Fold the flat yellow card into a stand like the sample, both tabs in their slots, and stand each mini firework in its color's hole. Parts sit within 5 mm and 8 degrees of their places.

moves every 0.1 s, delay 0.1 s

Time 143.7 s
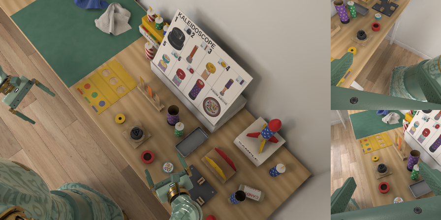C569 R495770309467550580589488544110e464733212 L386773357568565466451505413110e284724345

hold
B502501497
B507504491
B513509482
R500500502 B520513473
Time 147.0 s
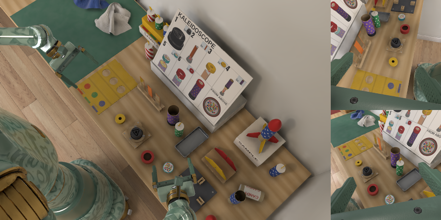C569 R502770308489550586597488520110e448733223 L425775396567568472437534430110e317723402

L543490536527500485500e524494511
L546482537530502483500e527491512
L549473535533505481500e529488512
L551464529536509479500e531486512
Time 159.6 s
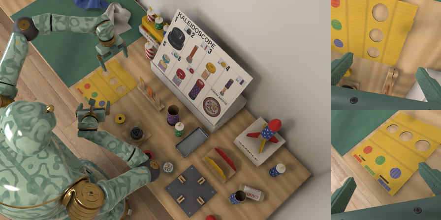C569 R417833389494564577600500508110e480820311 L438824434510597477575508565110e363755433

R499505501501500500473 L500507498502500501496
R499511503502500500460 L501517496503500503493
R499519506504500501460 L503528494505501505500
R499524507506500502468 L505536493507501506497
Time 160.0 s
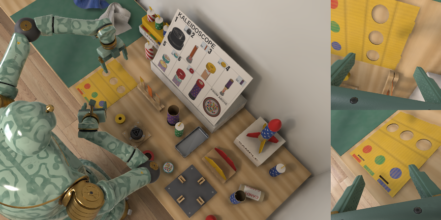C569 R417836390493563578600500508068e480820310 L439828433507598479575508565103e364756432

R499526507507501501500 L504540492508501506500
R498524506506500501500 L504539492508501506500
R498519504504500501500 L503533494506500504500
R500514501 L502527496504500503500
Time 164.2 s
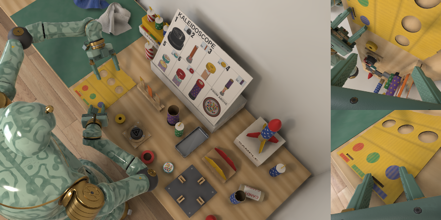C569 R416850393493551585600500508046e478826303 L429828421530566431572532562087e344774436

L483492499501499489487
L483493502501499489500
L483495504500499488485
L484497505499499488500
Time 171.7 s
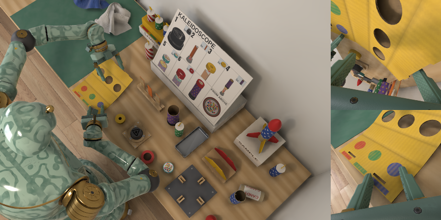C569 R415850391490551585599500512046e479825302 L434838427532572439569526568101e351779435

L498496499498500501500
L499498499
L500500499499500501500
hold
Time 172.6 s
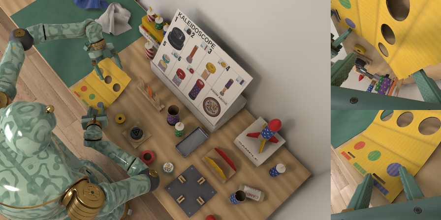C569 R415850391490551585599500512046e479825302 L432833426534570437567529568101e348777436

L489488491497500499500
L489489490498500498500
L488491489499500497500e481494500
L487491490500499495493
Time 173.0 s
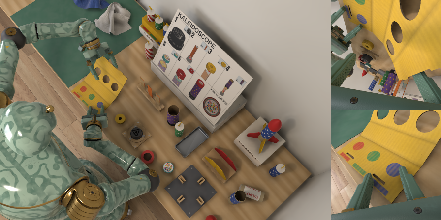C569 R415850391490551585599500512046e479825302 L428827422537567436567528569101e338775436

L485493491500499494500
L483494494500499494479
L483496498500500493500
L483497501499499491485
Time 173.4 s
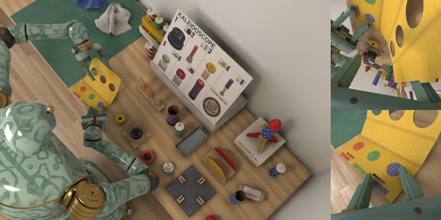C569 R415850391490551585599500512046e479825302 L422824419545564437568522570080e327775434

L483499504499499490500
L483499505500499489490
L486500505500499490500
L489500504500499492500
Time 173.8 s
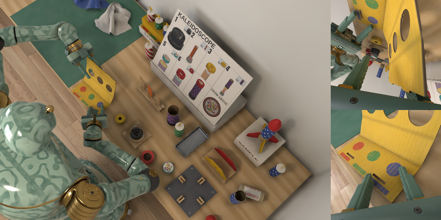C569 R415850391490551585599500512046e479825302 L416823420553558438569513571056e319776432

L494500503500500495500
L497500502
hold
hold
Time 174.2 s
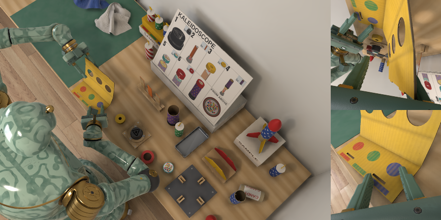C569 R415850391490551585599500512046e479825302 L413823421558553438570507571056e315777430

hold
L497499506494499496487
L493498511489498491476
L490497515487497489500
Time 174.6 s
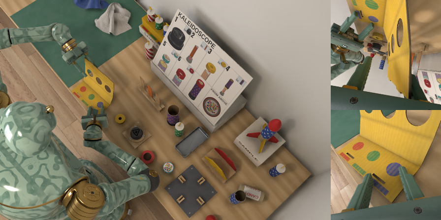C569 R415850391490551585599500512046e479825302 L412822422560548436570508571034e314777430

L490497515487496489488
L491497514487496489500
L492497513488497490500
L494499509492498494500
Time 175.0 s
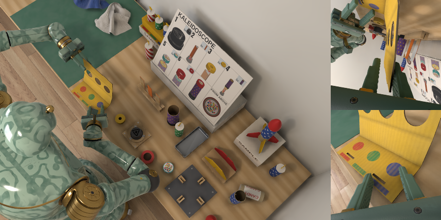C569 R415850391490551585599500512046e479826302 L407821428570523432567511573021e312782428

L498500504
hold
L501500501500500500480
hold
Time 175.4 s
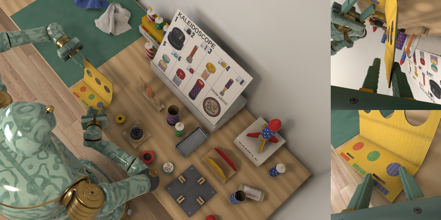C569 R415850391490551585599500512046e479826302 L407821429571519432567511574021e312782428

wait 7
L501501500
hold
hold
R501517499 L498500497505500493505
R501518500 L496498494510500487500
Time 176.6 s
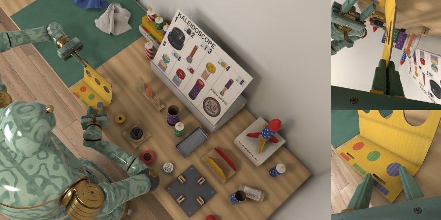C569 R415850391490551585599500512046e479826302 L406820429571519432567510573002e312782428

R501518499495500499500 L494498492512500484500
L494499492512500484500
L495500493512501484500
L495501493513501483500
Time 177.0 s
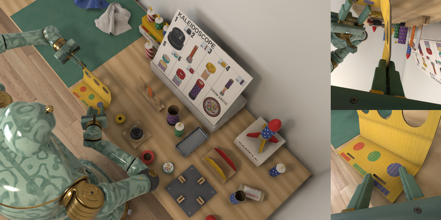C569 R415850392489551585599499513046e479826302 L404820426575516435566483573003e306782425

L495501494513501483500
L495502493512501484500
L495503494512502484500
L495503493513502484500
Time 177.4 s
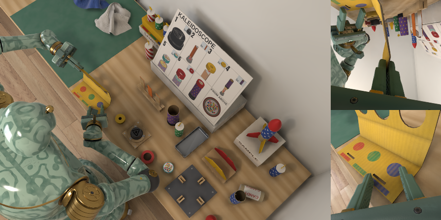C569 R415850392489551586599500513046e479826302 L401820423577511437560456566003e303782423

L495504494513502484500
L495504494513502484500
L495505494513503484500
L495505494512503484500
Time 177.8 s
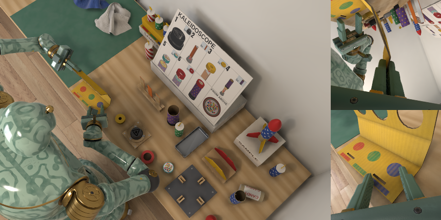C569 R415850391489551586599500513046e479826302 L399820420577506437551434556003e302782422

L496506495512503485500
L496506495513504485500
L496506495513504485500
L497506496513504485500
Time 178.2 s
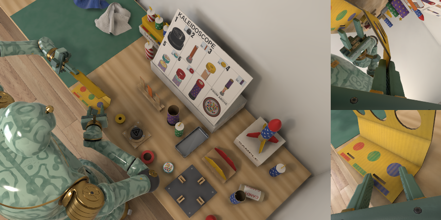C569 R415850391489551586599500513046e479826302 L396822418576502435537416540003e301784422

L497507496513505485500
L497507496514505485500
L497507496514505486500e506503503
L497507496514505486500
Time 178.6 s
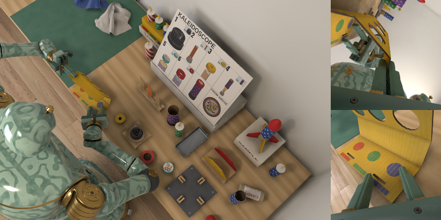C569 R415850392489551586599500513046e479826302 L394824416572499431517403518003e303786422

L498507497514505486500
L498508497514505487500
L499506498509504492500
hold
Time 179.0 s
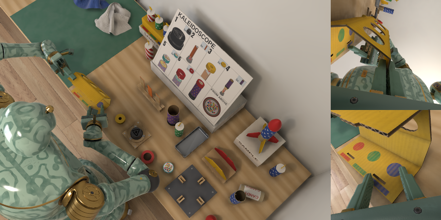C569 R415850392489551586599500513046e479825302 L393827414569500428500400501003e304787422

hold
hold
L500504500506502495500
L499506498512504490500
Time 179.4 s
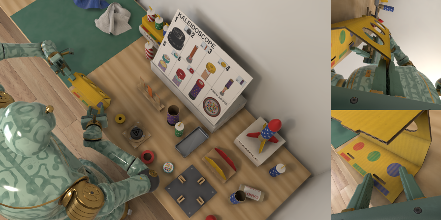C569 R415850392489551586599500513046e479825302 L393827414568500427498400498003e304787422

L499508498515505488500
L499508498516505487500
L499508498516505488500
L499508499516505488500
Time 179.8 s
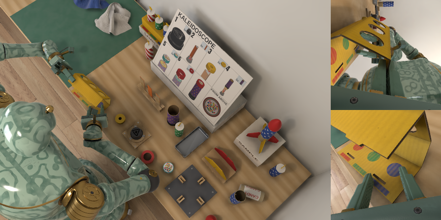C569 R415850392489551586599500513046e479825302 L392830413565504424478405477003e305789423

L499509499516504488500
L500509499516504489500
L500508500516504489500
L500508500517504489500
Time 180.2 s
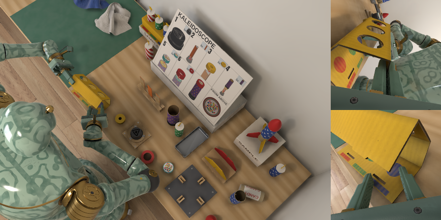C569 R415850392489551586599500513046e479825302 L391832412563509423463416460003e305789422

L500508500517504489500
L501508500517503490500
L501508501517503490500
L501508501517503490500
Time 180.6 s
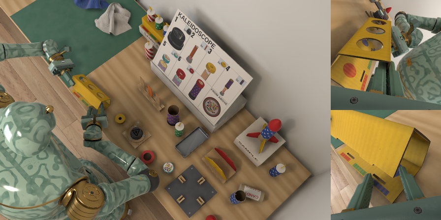C569 R415850392489551586599500513046e479825302 L391835412562518423448437443003e304788422

L500508500518503491500
L500509500518503492500
L500510500519503492500
L500511500519503493500
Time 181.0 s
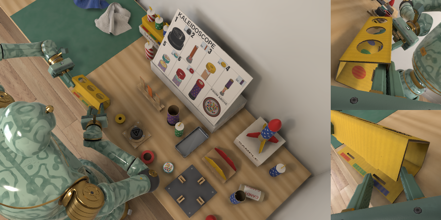C569 R415850392489551586599500513046e479825302 L391838412562527426439457433003e302787421

L499511499520502494500
L499511499519502494500
L499510499517501495500
L500509500514500497500
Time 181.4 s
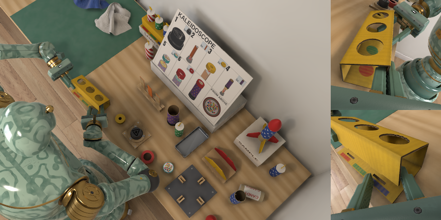C569 R415850392489551586599500513046e479825302 L390843411563541434433486427003e299784420

L500507500510500499500
L500504500505500500500
L501502501502500500500
L501502501
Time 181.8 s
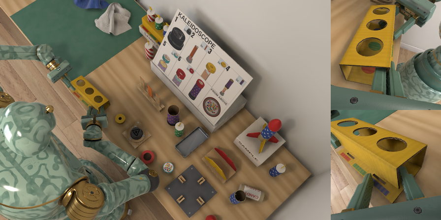C569 R415850392489551586599500513046e479825302 L390845411564546439432496426003e298783419

hold
hold
hold
L501502501501500500490
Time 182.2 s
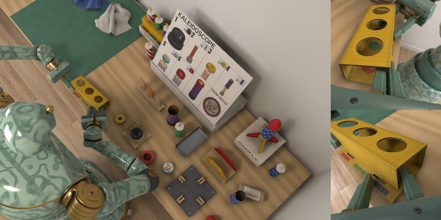C569 R415850392489551586599500513046e479825302 L390845411564546439432496426003e298783419

L500504500
L500507500502500500500
L500508500
L500507500502500500500
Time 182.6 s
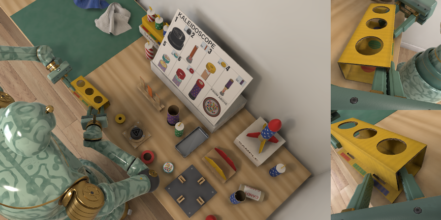C569 R415850392489551586599500513046e479825302 L389847411565546439432498426002e298783419

L500506500
L500504500
L501503500501500500500
L501502501
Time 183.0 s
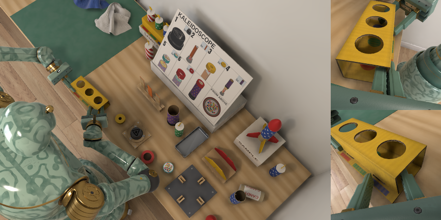C569 R415850392489551586599500513046e479825302 L389848410565546439432499426002e298784419

hold
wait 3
L501502501
L501503500
L501504500
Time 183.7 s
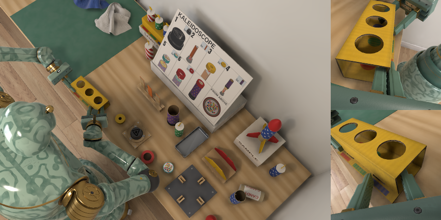C569 R415850392489551586599500513046e479825302 L389849410565546440432499426002e298784419

L501504501
L501505501
L501505501
L501506501
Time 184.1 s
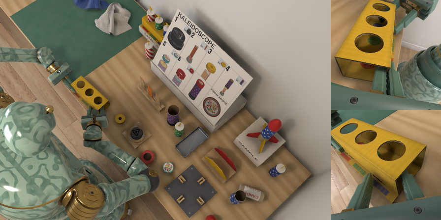C569 R415850391489551586599500513046e479825302 L389849410565546440432499426002e298784419

L501507500
hold
hold
R502516500 L501505501500500501516
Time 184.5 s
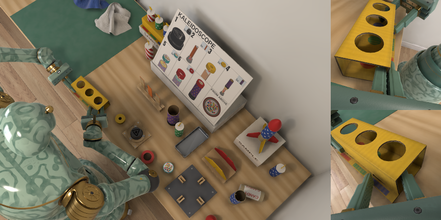C569 R415850391489551586599500513046e479825302 L389850410565546440432499426002e298785419

R502513499 L501504501
R502508498 L501501500
R502503496 L499497501
R503498493 L497495503
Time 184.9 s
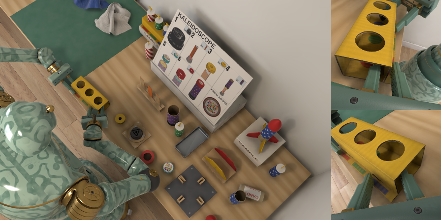C569 R416850391490553584599499512046e480825302 L389850411565547440432499426018e298784419

R505493489 L494494506
R510488486 L489490510
R515485484 L485485514501500500519
R521481485 L486477515501499501500
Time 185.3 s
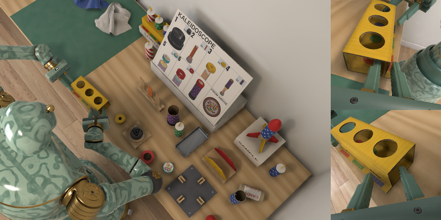C569 R420846385490555583599499512046e484823298 L385846415565547440432499426037e296780418

R526478487500500500506 L493471513502498502522
R531477486498499500500 L506466507503495505500
R534479484496498499504 L519463502505493508500
R538483480493496498500 L530465497507492510500
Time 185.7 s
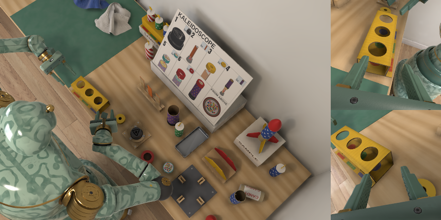C569 R430837380489556582599499513057e492816293 L385834419565553445436498423059e293774417

R541488477490494498504 L536470495508491510500
R544491474488492497500 L538479494508490511500
R545492472487492497500 L536487494508490510500e522513515
R545493472487492497500 L529493496507491508500e521510514
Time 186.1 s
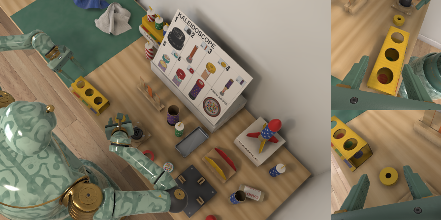C569 R450832369484569570597498524060e507791277 L402822416561570462448499415059e298776421

R545492472487492497500 L519497497504493505500
R542492473487493497500 L509500499502496503500
R538493476488493498500 L503500500
R529495482491494498500
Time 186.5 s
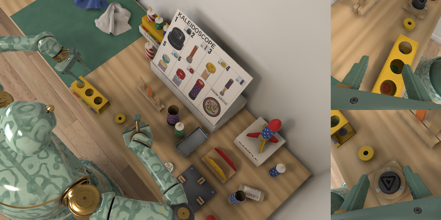C569 R465828359481580557595499533060e509779265 L407821416559574469453500412059e302778423

R520497488494496498500
R510499494
hold
hold
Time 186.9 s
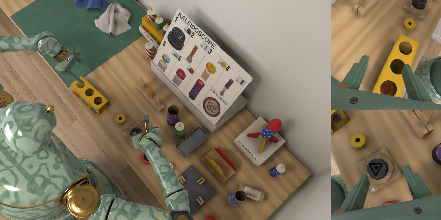C569 R473827355480584551593500537060e509774259 L407821416559574469453500411059e303778424

hold
hold
R500500499
L499500499
L498500498
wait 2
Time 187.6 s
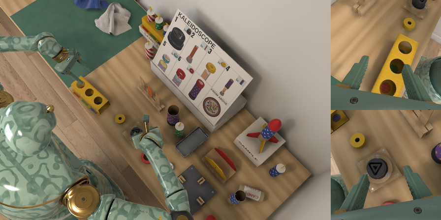C569 R473827355480584551593500537060e509774259 L407822416559574469454500411059e302778423

hold
B502502500
L500499500 B507506500
B513512500
B517516500
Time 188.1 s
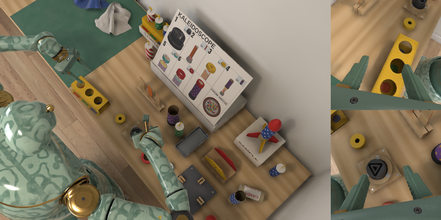C569 R473827356480584551593500537060e509774261 L407821417559574469453500411059e302778425

B519517500
B517516500
B513512500
hold
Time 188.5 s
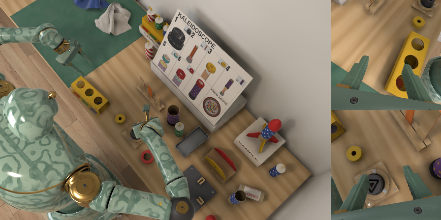C569 R473827367480584550593500537060e509774273 L407822428559574469453500411059e302778436

hold
hold
hold
hold
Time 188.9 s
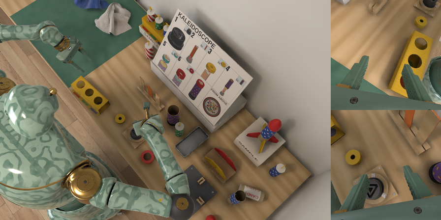C569 R473827368480584551593500537060e509774273 L407821429559574469453500411059e302778437

hold
hold
R505493498499501500500 L506499502500498501500
R511486496498503500500 L515498507500494502500
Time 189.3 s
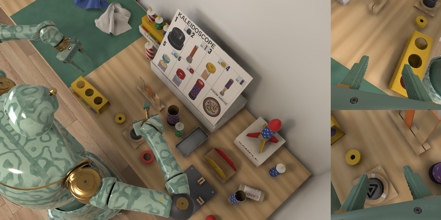C569 R473827368480584551593500537060e509774273 L407821429559574469453500411059e302778437

R521475493497506499500 L527497513501490504500
R528467490496508499500 L536496517501487505500
R533462488495509499500 L543495520501484506500
R536464487494510499500 L546495522500482507500
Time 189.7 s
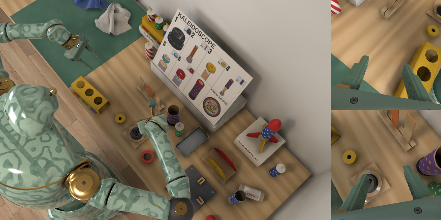C569 R481818365484586549595500530060e508769269 L417821434559578477465498406059e312782442

R539477486494511499500 L547494523501482507500
R542493485493512499500 L547495523501482507500
R543509484493512499500 L547494522501482507500
R541518485494512498500 L547494522501481507500
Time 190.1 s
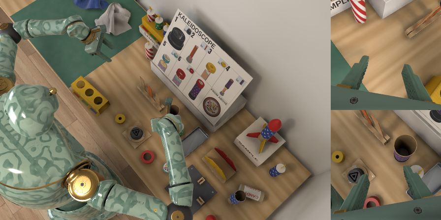C569 R497808360493590543599501515060e507765265 L436819444554584491490496401059e335784447

R532518488495509498500 L547494522501482507500
R522513491496506499500 L546494522501482507500
R511506496498503499500 L543495521502483507500
L539495519502484506500
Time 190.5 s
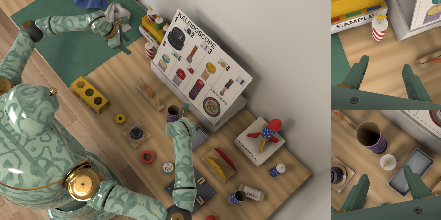C569 R511814355499593536600500501060e506767263 L456817453545589504516496401059e360780447

L529496515501488504500
L519497510501492503500
L509498505
hold
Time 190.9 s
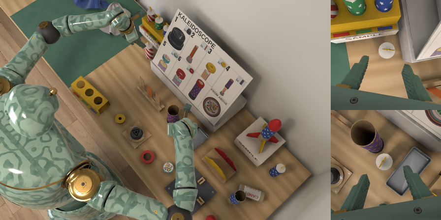C569 R512815355500593536600500500060e506767263 L469815459537592512533499406059e377775442

R499499499
hold
hold
hold
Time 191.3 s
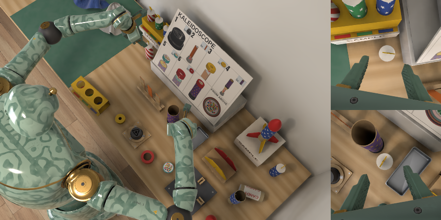C569 R512815355500593536600500500060e506767263 L470815460536592513534500406059e378774441

R499508503e501500502 L501506500500499500500
R498518506500501500494e502501506 L503513500500499500497
R498529510 L505522500
R498535512500500501495 L508527501500500499496
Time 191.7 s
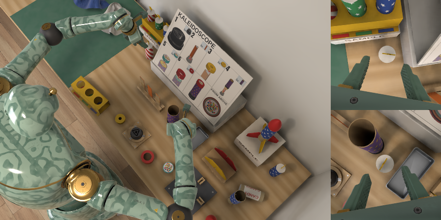C569 R512820356500593536600500500054e507767264 L471819460536592514535500406056e379776441

R498536512 L509531502
R500531511 L510530503500500500495
R500522508 L510526503
R499513505500500499495 L508521502
